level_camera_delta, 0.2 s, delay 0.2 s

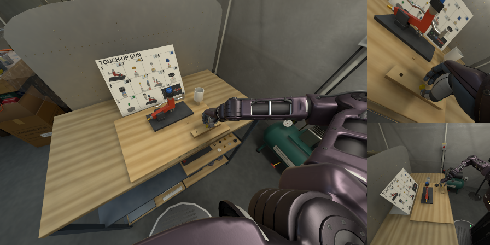R 116 467 377, 0 100 0, -42 0 91, 18, tips 12 24 104, 20 55 105, 5 54 105, -8 34 56, -18 33 50. Base. Camera 1379, 0 77 64, 100 0 0

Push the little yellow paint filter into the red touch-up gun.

R499514499t500500500i499499501m500500500r500500500l500500500 B500500500
